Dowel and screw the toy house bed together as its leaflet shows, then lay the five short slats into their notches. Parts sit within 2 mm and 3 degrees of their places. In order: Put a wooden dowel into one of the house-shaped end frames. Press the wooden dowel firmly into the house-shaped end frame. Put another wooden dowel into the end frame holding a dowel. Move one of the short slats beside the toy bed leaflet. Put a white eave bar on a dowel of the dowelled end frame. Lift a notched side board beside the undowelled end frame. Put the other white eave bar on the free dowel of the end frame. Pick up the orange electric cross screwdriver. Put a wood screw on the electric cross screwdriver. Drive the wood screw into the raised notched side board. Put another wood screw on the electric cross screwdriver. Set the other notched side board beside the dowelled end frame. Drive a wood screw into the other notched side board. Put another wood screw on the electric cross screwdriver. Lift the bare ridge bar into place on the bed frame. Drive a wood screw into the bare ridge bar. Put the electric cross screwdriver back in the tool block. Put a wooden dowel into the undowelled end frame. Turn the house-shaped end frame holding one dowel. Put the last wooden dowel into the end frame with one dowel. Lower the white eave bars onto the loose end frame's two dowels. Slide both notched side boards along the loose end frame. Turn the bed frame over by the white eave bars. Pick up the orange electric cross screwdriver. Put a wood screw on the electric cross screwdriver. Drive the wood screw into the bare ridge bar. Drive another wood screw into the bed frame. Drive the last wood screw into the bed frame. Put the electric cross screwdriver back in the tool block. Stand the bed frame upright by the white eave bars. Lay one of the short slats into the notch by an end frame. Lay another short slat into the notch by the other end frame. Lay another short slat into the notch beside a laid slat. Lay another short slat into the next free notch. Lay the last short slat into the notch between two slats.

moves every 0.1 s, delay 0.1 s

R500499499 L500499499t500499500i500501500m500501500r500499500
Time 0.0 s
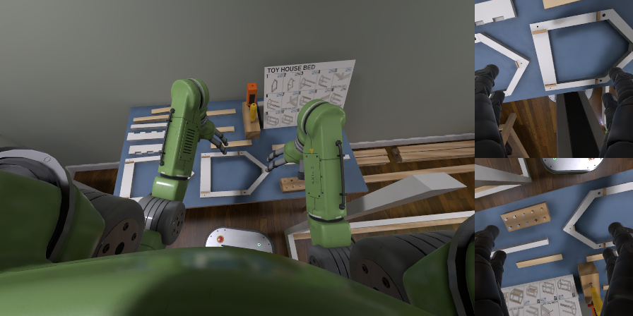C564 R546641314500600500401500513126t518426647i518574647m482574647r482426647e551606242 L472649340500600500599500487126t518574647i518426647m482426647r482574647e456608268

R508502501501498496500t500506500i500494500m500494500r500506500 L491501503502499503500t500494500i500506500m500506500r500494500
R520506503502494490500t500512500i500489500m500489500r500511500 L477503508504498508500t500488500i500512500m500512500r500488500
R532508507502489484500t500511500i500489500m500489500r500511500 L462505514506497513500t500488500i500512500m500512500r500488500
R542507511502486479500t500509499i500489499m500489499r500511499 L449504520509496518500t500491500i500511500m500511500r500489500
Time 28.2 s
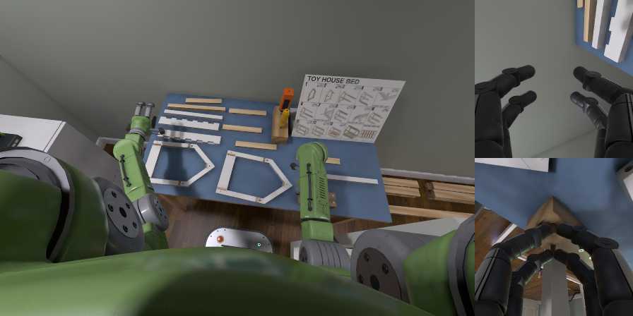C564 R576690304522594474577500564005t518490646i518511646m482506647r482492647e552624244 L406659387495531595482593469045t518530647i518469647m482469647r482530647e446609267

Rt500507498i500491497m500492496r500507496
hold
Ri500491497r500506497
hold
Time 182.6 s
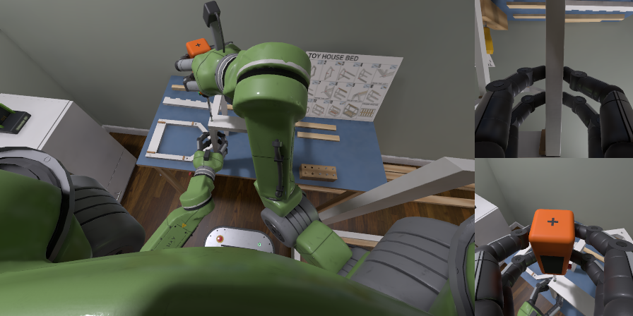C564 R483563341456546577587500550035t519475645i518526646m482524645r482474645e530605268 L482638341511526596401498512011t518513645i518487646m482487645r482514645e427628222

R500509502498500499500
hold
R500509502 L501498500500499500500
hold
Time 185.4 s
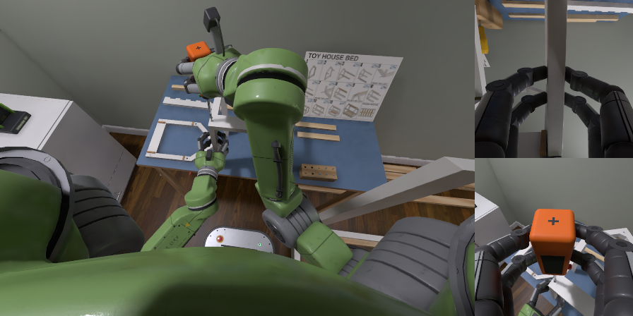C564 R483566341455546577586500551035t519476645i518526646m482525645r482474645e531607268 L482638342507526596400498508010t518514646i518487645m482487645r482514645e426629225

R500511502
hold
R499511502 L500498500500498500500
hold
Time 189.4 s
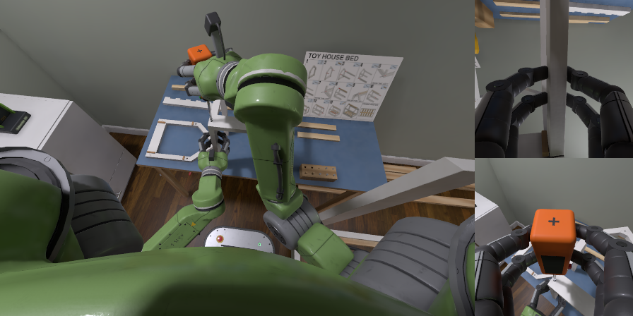C564 R483567341455546577586500551035t519476645i518527646m482525646r482474645e532608267 L482638341499526596400498500011t518515646i518488645m482488644r482514646e426631230

R500512503 L501498500500497499500
R500514503 L500498501
hold
R500514503 L500498501500498500500
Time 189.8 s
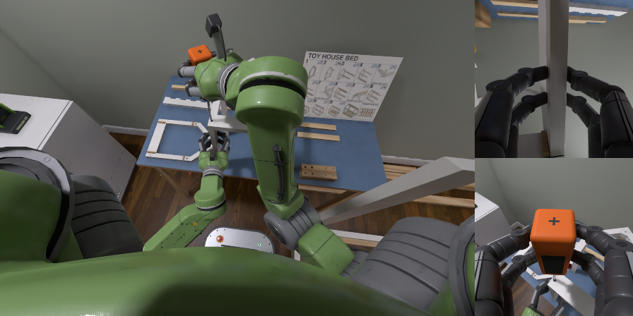C564 R483567341454545577586500551035t519476645i518527646m482525645r482474645e532608267 L482639342497526597400498498011t518515646i518488645m482488644r482514646e426632232

L501498501i500550458m500546466r500450456
R500514504 L501498501500498499500
L500498501500497499500
hold
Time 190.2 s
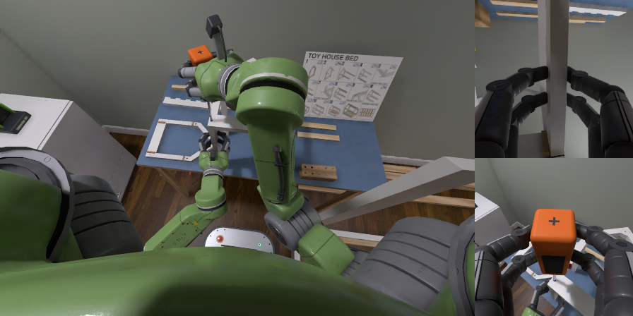C564 R483568341454545577586500551035t519476645i518527646m482525646r482474645e532609267 L482638342496526597400498496011t518515646i518488645m482488644r482514646e426632232

R500514504
hold
hold
R499514504
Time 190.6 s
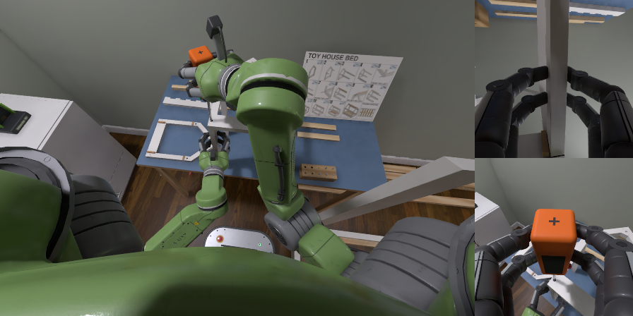C564 R483568341454545577586500551035t519476645i518527646m482525646r482474644e532609267 L482638342496526596400498496011t518515646i518488645m482488644r482514646e426632232

L501498501500497499500
R500514503
Lt500459470i500549459m500546468
hold
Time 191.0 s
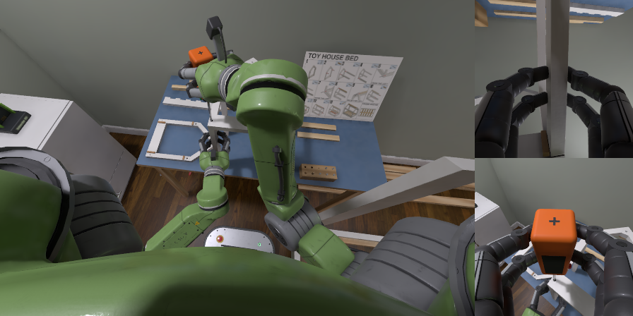C564 R483568341454545577586500551034t519476645i518527646m482525646r482475644e533609267 L482638342495526596400498495011t518515646i518489644m482488644r482514646e427632233

R500514504 L500498500500498500500
hold
Rr500552467 L500498501499497500500
R499514503
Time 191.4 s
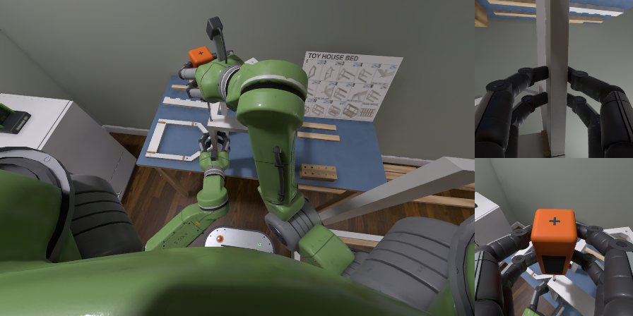C564 R483568341454545577586500551034t519476645i518527646m482525646r482475644e533609267 L482638342494526596400498495011t518515646i518488644m482488644r482514646e426632233

hold
R500514503 L500498500500498499500
R500515504 L500498501500497499500
hold
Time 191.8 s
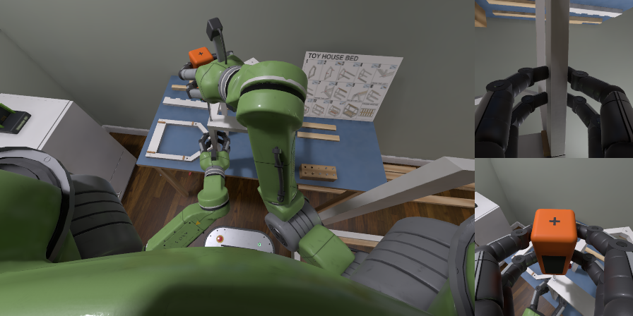C564 R483568341454545577586500551034t519476645i518527646m482525646r482475644e533609266 L482638342494526596400498494011t518515646i518489644m482488644r482514646e427633234

Lt500459469r500449455
hold
R499513503 L501498500
R500511503 L501498500500497500500
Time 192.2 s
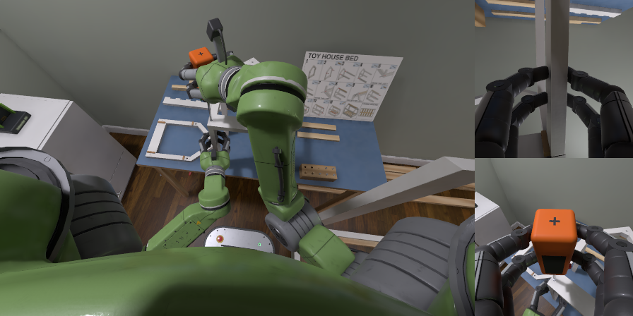C564 R483569341454545577586500551034t519476645i518527646m482525646r482475644e533609266 L482638342493526596400498493011t518515646i518489644m482488644r482514646e427633234

R500509502
R500508502 L500498499
hold
R500508501
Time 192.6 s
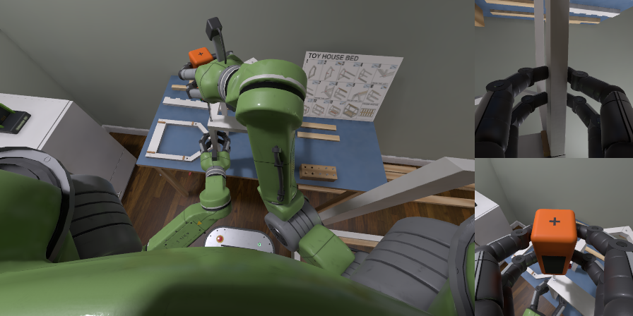C564 R483569341454546576586500551035t519476645i518527646m482525646r482475644e532609266 L482638341492526596400498492011t518515646i518488644m482488644r482514646e427633234

hold
hold
R500509502 L500498500500499500500
R500511502 L500498500500500500500
R500513502 L500498500i500549460m500545469r500449454
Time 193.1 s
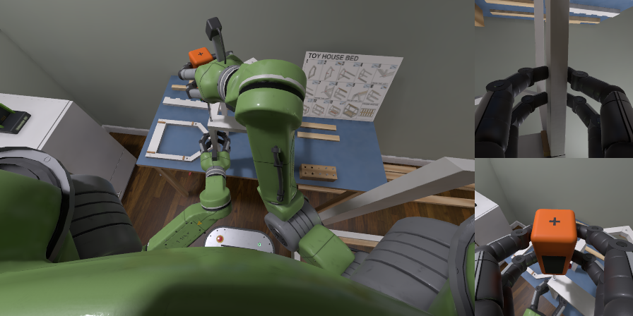C564 R483569341455545577586500551035t519476645i518527646m482525646r482475644e533609266 L482638341492526596400498493011t518515646i518488644m482488644r482514646e427633234

R500515503 L500498501500500499500
R500516504 L500498501500501499500
R500517505 L500498501
R499518505
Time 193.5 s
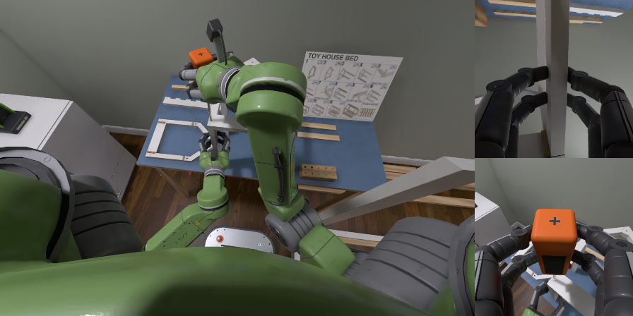C564 R483569341454545577586500551034t519476645i518527646m482525646r482475644e533610266 L482639342495526596400498495011t518515646i518489644m482487644r482514646e426632233

hold
hold
hold
hold
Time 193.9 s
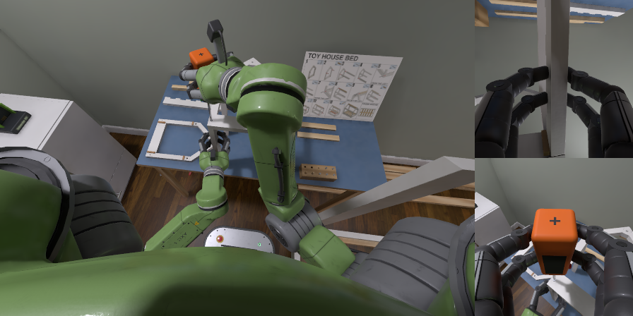C564 R483569342454544577586500551034t519477644i518527646m482526646r482475644e533610266 L482639342495526597400498496011t518515646i518489644m482487644r482514646e426632233

L500498502
R499517504
hold
R499517505
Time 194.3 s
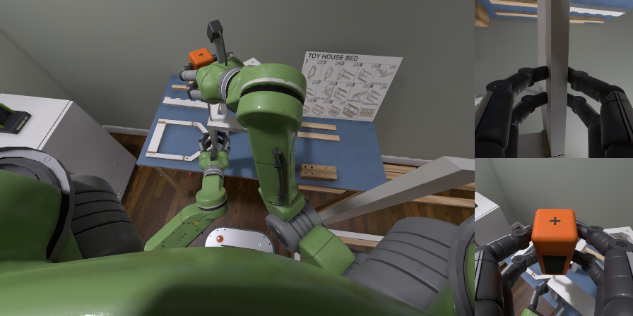C564 R483569341454544577586500552034t519477644i518527646m482526646r482475644e533610266 L482638342496526597400498496011t518515646i518489644m482488644r482514646e426632233

Lt501458468i500549461m500545470r500449453
L501498502499497500500
R500518504
hold
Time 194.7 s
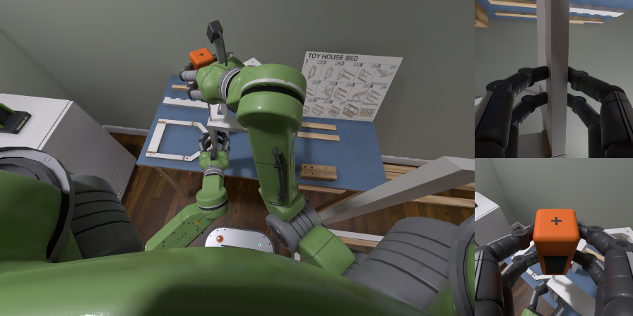C564 R483569341454544577586500552034t519477644i518528647m482527646r482476643e533610266 L482638342495526596400498495011t519515646i518489644m482488644r482514646e427632233

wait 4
R499519505
Lm500545471
L500498502500497500500
hold
hold
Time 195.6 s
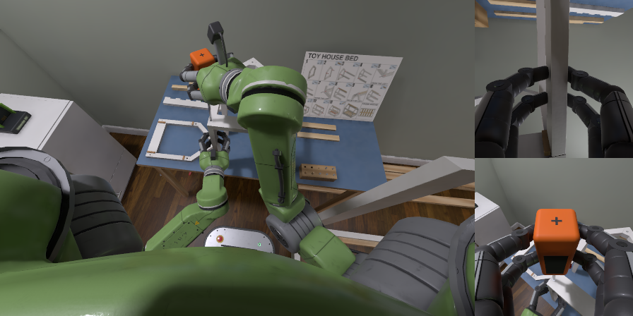C564 R483569341454544577586500552034t519478644i518528647m482527646r482476643e533611266 L482638342495526596400498495011t519515646i518488644m482488644r482514646e427632233

hold
R499516505e498505499 L500499501500501499500
R499513505e497503502 L500499501500505499500e497494490
R499509504 L500499501499507500500
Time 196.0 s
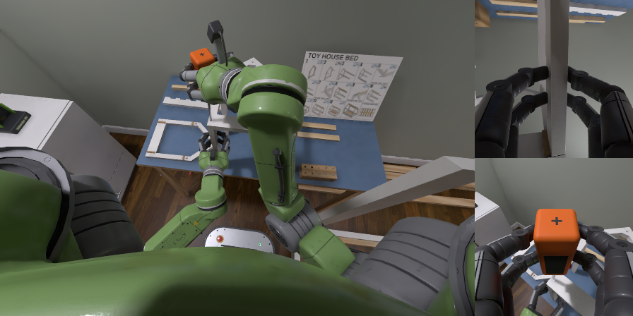C564 R483569341454544577586500552034t519478644i518528647m482527646r482476643e533610266 L482638342498526597400498498011t519515646i518488644m482488644r482514646e426632232

R499506503 L500499500499507500500
R500503502 L500499499500507500500
R501500501 L501499499500507500500t499466478i500541473m500536480r500457467
R502496500 L501498499t500488495i500517493m500514495r500482492
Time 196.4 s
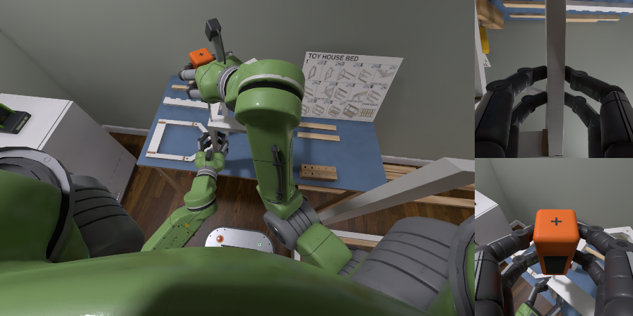C564 R483569342455547576586500551034t519478644i518528647m482527646r482476644e532609267 L482639341510526596401498511011t519513645i518487646m482487645r482514645e427628222

R501492499 L500498499500501500500t500501501i500501500m500501500r500500501
R501487498 Lt500502500i500501499m500500499r500501500
R500485498 L500501498t500503500i500500499m500499499r500502500
R500490498 Lt500502499i500500499m500499499r500501499
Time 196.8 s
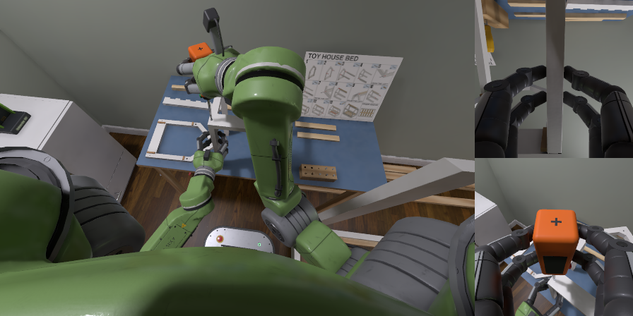C564 R483566342456547576587500550034t519477644i518528647m482526646r482476644e530607268 L482638341512526596401499512016t519516646i518485646m482485646r482517647e427628221

R501495498 Lt500506500i500494500m500494500r500505500
Lt500512501i500486500m500486501r500512500
Lt500510501i500486500m500488501
Li500491500r500508500
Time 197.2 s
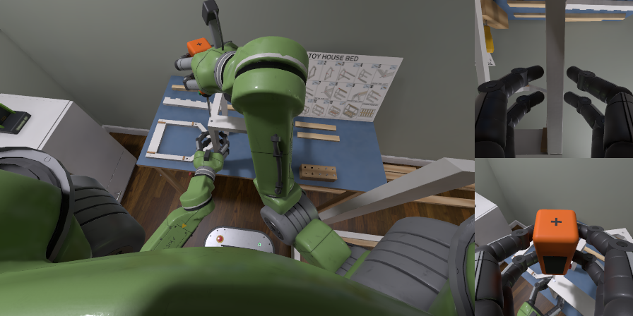C564 R483564342456547576587500550034t519477644i518528647m482526646r482476644e530605269 L482638341511526596401499512032t519525646i518477646m482477646r482524646e427628221

Lr500503500
L500501499t500501500m500498500
R501499498
hold
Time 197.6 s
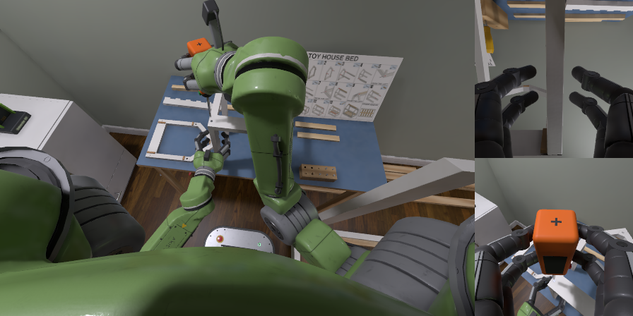C564 R483564342456547576587500550034t519477644i518528647m482526646r482476644e530605269 L482639341511526596401498512042t519529647i518471646m482472646r482529646e427628221

L501500499
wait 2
R504484499500504499500 L499496483
R508470499499510497500 L496491467
R519469497499514496500 L490487461499495499500
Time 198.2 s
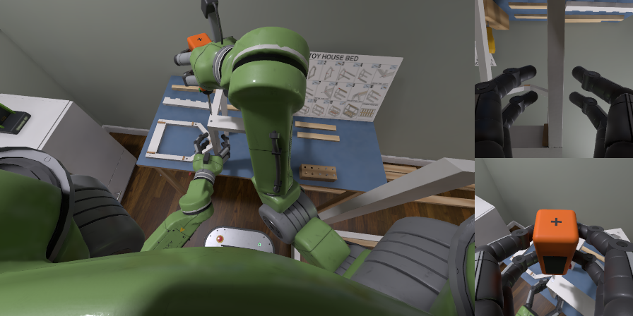C564 R484560342460548578589499546034t519477644i518528647m482526646r482476644e528603269 L481638336511526596401498512042t519529647i518471646m482471646r482529646e423627221

R530476496499517495500 L485485462499490498500
R541485496499518495500e494487503 L476487474498485498500
R551498495499518496500e500501501 L463497496494479496500
R556511493499517496500e510512495 L458510515489477496500
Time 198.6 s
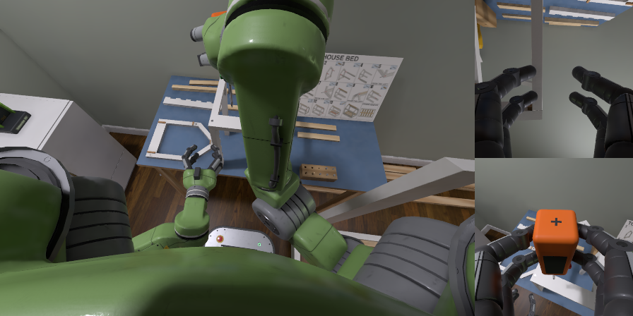C564 R502552340487552585598493520034t519477644i518528647m482526646r482476644e526593271 L470633324493532595400503492042t519529647i518471646m482471646r482529646e407621231

R554518490500515497500 L463519525488480497500
R550521489500514497500 L468523530490485497500
R548527490500513497500 L467527536490488498500
R548532491500513498500e525529479 L463528540490489498500
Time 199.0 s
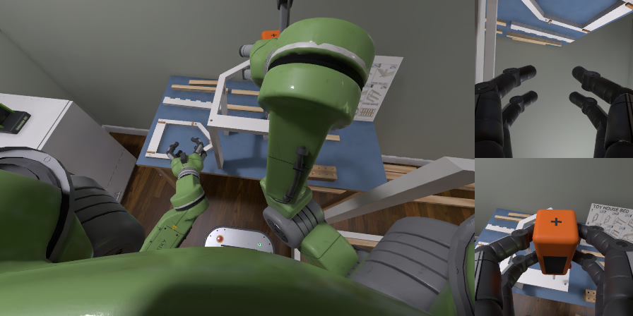C564 R521559337504552586599489502034t519477644i518528647m482526646r482476644e530599268 L455642336474545586405504470042t519529647i518471646m482471646r482529646e426626219

R549535491500514498500 L460525540491490499500
R548536491501513498500 L460519536493492500500
R547538490501513498500 L464512529495494500500
R546540489501513498500 L470506522496496500500
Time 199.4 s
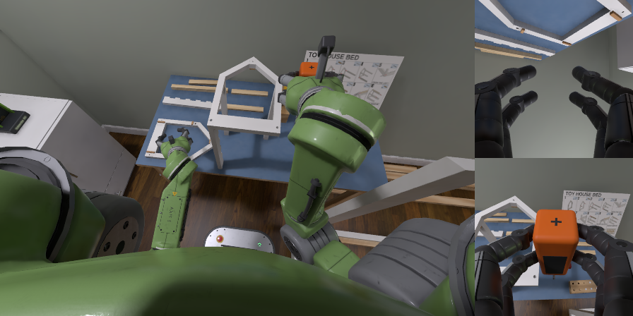C564 R545576333523550584597487481034t519477644i518528647m482526646r482476644e544616255 L437652353464556575410500456042t519529647i518471646m482471646r482529646e451636231

R545540489501512499500 L482502511
R544541489501512499500 L493500503499499500500
R543542489501513499500
R542543490502513500500e514508445
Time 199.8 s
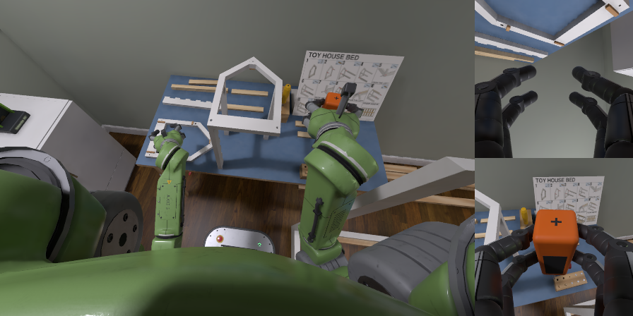C564 R564594329538548579592487463034t519477644i518528647m482526646r482476644e553627237 L432653356463557573411499455042t519529647i518471646m482471646r482529646e453637236

R541545492502514500500e508500444
R539546492503514500500
R536547493503515501500
R533548495503517502500
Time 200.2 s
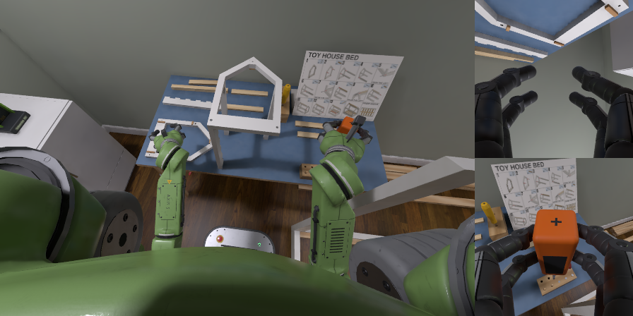C564 R582614326553546571583490445034t519477644i518528647m482526646r482476644e553627218 L432653356463557573411499455042t519529647i518471646m482471646r482529646e453637236

R527547498504518503500
R519544500504518504500
R509538500502512503500
R502531499501505501500
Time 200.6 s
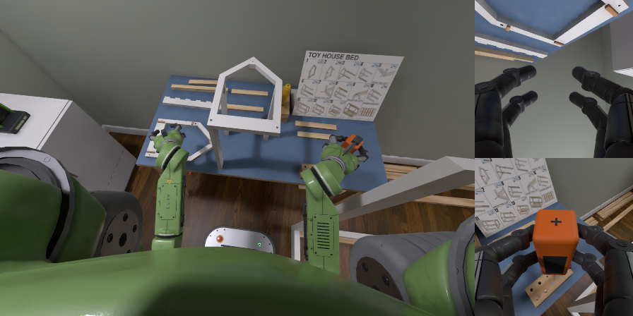C564 R591633325566546559568497427034t519477644i518528647m482526646r482476644e553630216 L432653356462558573411499455042t519529647i518471646m482471646r482529646e453637236

R499517499
R499505498
hold
hold
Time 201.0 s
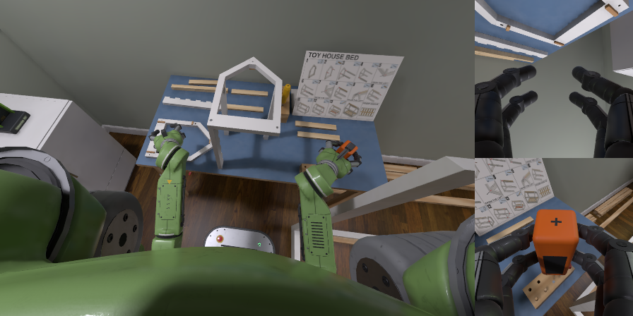C564 R591637325567546559567497426034t519477644i518528647m482526646r482476644e553630215 L432653356462557573411499455042t519529647i518471646m482471646r482529646e453637236

hold
hold
R499499500
L499499500
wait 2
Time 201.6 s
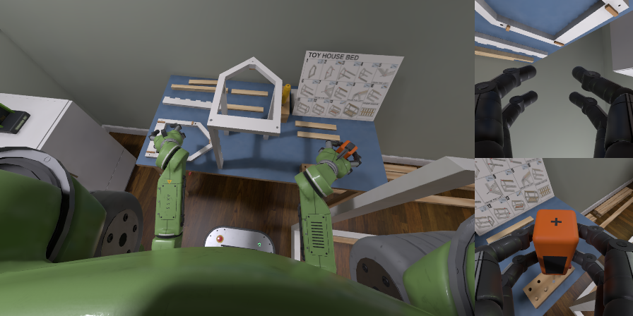C564 R590637326567546559567497426034t519477644i518528647m482526646r482476644e553630215 L432653356462557573411499455042t519529647i518471646m482471646r482529646e453637236

hold
R499503499
R499507499499500501500
R499507499t499536480r500551466
R499505499
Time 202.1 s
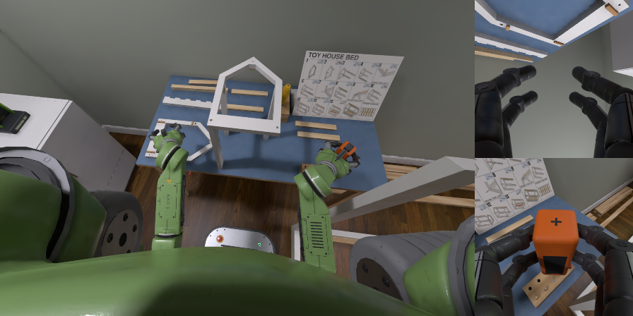C564 R590639326567546558567497426034t519477644i518528647m482526646r482476644e553630215 L432653356462557573411499455042t519529647i518471646m482471646r482529646e453637236

R499504499
R500504499
R500504499
R500505499
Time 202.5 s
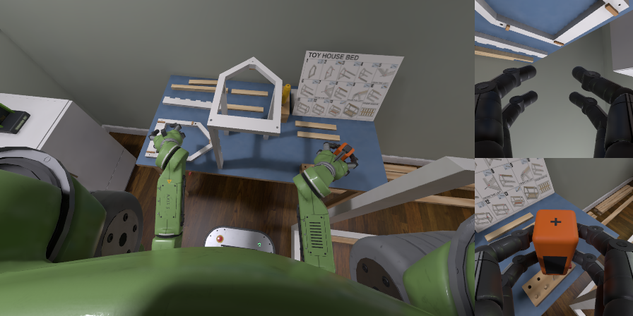C564 R590641326566547558567497426035t518477644i518528647m482526646r482476644e553630214 L432653356462557573411499455042t519529647i518471646m482471646r482529646e453637237

R500505499
hold
R501500500
R501494500
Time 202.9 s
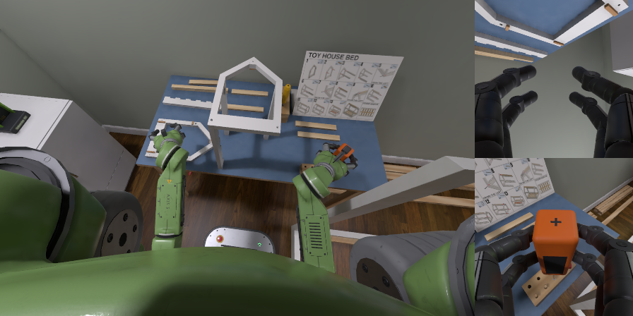C564 R590642326567546559567497426035t518477644i518528647m482526646r482476644e553630214 L432653356463557573411499455042t519529647i518471646m482471646r482529646e453637237

R500487500
R499482499 L500499499
R499479499
R500477499
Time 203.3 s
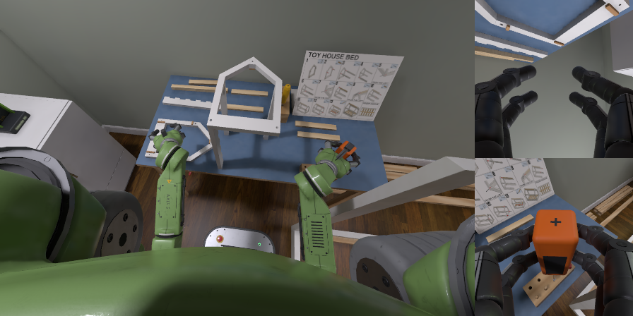C564 R590637325566547558567497426035t518477644i518528647m482526646r482476644e553630216 L432653356462557573411499455042t519529647i518471646m482471646r482529646e453637236

R500479499
R500483499
R500490500
R500495500
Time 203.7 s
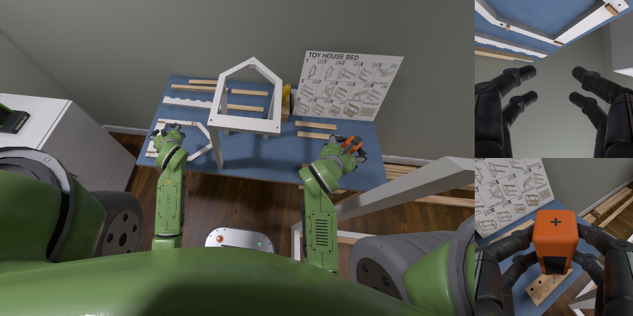C564 R590629326566547558567497426035t518477644i518528647m482526646r482476644e553630218 L432653356462557573411499455042t519529647i518471646m482471646r482529646e453637236

hold
hold
R499485499
R499469499
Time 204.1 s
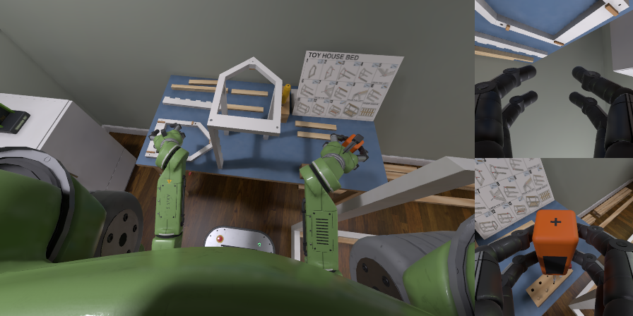C564 R590628326566547558567497426035t518477644i518528647m482526646r482476644e553630219 L432653356462557573411499455042t519529647i518471646m482471646r482529646e453637236

R500458499
R500455499
R500457499t501536480i499444463m499446464r499551466
R499465499
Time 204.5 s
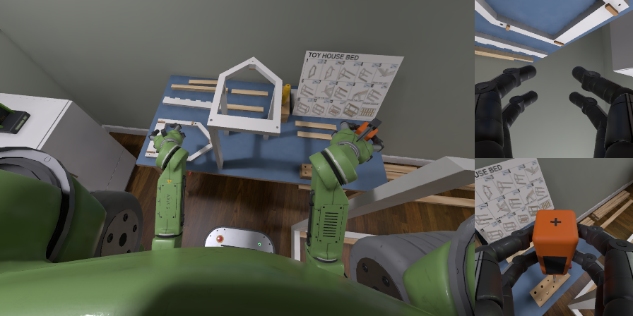C564 R590608325566547558567497426035t518477644i518528647m482526646r482476644e552629230 L432653356462557573411499455042t519529647i518471646m482471646r482529646e453637236

R500480499
R500493500i499444462m499446464r499551465
hold
hold
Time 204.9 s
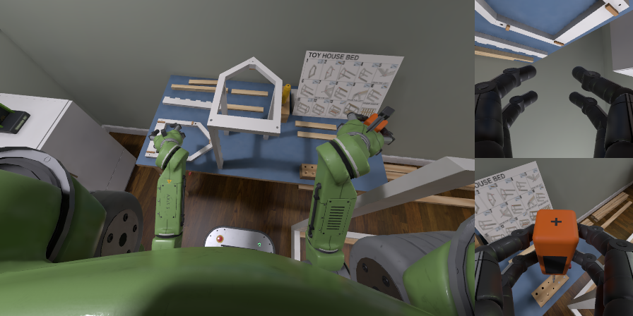C564 R590603326566547558567497426034t519477644i518528647m482526646r482476644e552628234 L432653356462557573411499455042t519529647i518471646m482471646r482529646e453637236

B501500500
B508503500
R499499499 B520509500
B533516500
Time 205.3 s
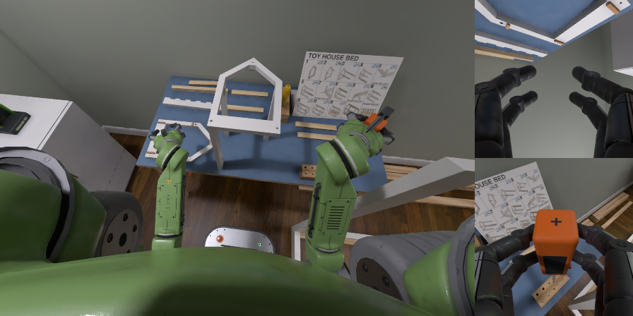C563 R590603326566547559567498426034t519477644i518528647m482526646r482476644e551628237 L432652357462557573411499455042t519529647i518471646m482471646r482529646e452637239

B544520500
B549522500
B549523500
B543520500
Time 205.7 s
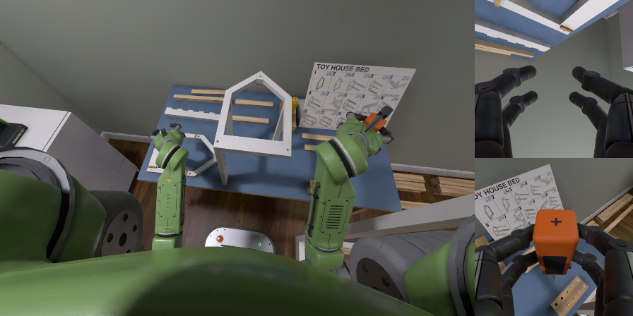C564 R590604326566547558567497426034t519477644i518528647m482526646r482476644e553628231 L432653356463558573411499455042t519529647i518471646m482471646r482529646e454637233

B533515500
B519509500
R503498491501500500500
hold
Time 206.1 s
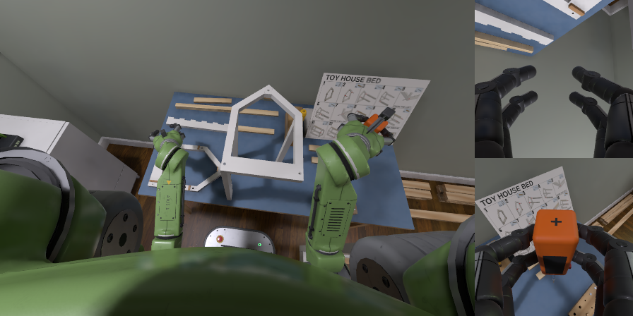C564 R590603324567547558567497426034t519477644i518528647m482526646r482476644e553628231 L432653354463558572411499455042t519529647i518471646m482471646r482529646e454637233

hold
hold
R499500505
hold
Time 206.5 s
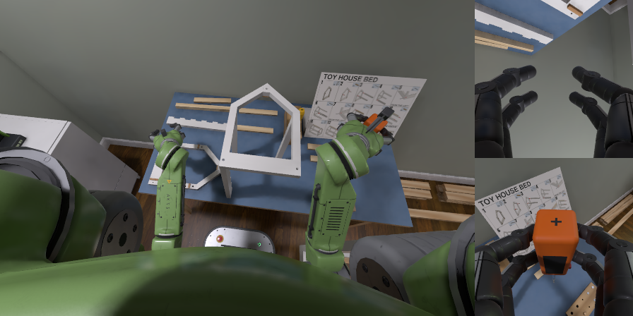C564 R590603326566546558567497426034t519477644i518528647m482526646r482476644e552628235 L432652357462557573411499455042t519529647i518471646m482471646r482529646e453637238

hold
hold
hold
hold
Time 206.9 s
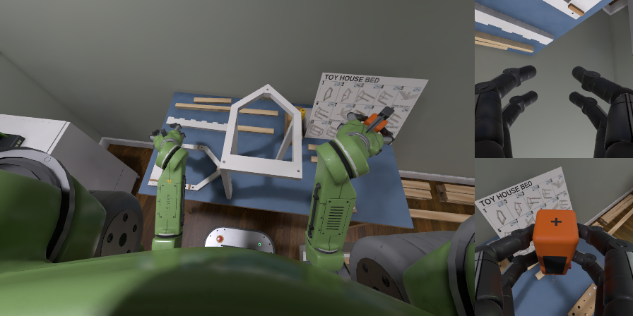C564 R590603325567547558567497426034t519477644i518528647m482526646r482476644e552628234 L432653356462557573411499455042t519529647i518471646m482471646r482529646e453637236

L508505509497507502500t500505500i500495500m500495500r500505500
L517510521493515505500
L523511529490521507500
L526511532488525508500
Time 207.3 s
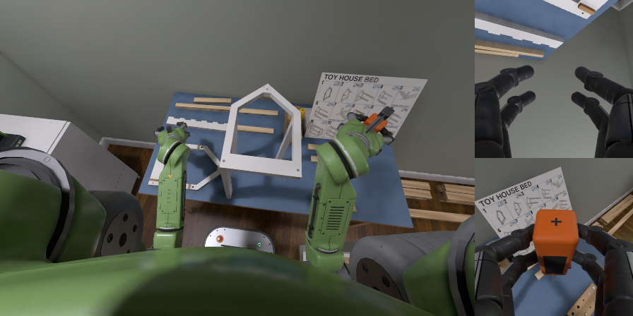C564 R590603326567547558567497426034t519477644i518528647m482526646r482476644e552628234 L439656364472562573404490473051t519533647i518467646m482467646r482533646e453638244

L526510531487527509500
L525508529487528509500
L523506527487528509500
L521506525486528509500
